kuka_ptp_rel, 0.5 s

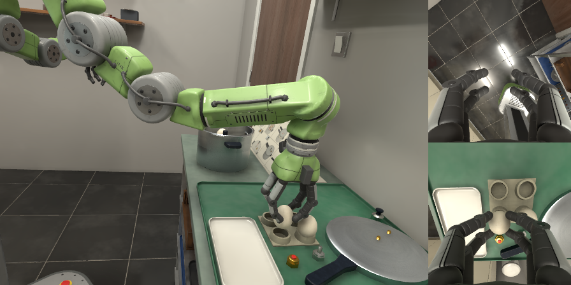R joints 58 29 14 59 136 131 112, 371 -636 76, 4 5 -100, 80 -60 0, 20, tips 19 -18 146, 18 18 146, -18 18 147, -18 -18 147. L joints 33 -16 76 60 131 137 -155, 465 434 194, 19 7 -98, 33 -94 -1, 40, tips 18 28 147, 18 -28 146, -18 -28 146, -18 28 146. Torso joints 793. Base. Camera -147 -869 409, 70 63 -33, 69 -72 10

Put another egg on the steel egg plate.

R: PTP_REL {A1 -11.01, A2 -9.16, A3 15.12, A4 2.56, A5 -14.38, A6 18.06, A7 -23.39}
R: GRIP(5.1)
R: SET_thumb({thumb_x 0.1, thumb_y 1.6, thumb_z -1.2})
R: SET_index({index_x 0.0, index_y -2.8, index_z -1.5})
R: SET_middle({middle_x 0.0, middle_y -2.2, middle_z -1.4})
R: SET_ring({ring_x 0.0, ring_y 3.2, ring_z -1.2})
L: PTP_REL {A1 -0.05, A2 0.00, A3 0.01, A4 0.00, A5 -0.04, A6 0.01, A7 0.04}
L: GRIP(40.2)
